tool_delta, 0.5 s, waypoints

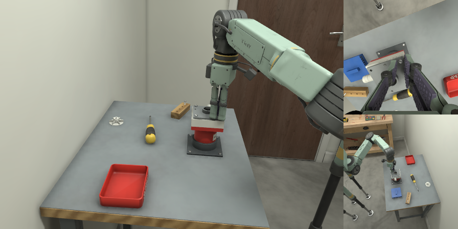R 151 334 732, 0 100 0, -41 0 -91, 15. Base. Camera 473, 2 43 90, 100 -4 0

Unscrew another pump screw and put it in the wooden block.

R501497500500500575493 B500500500
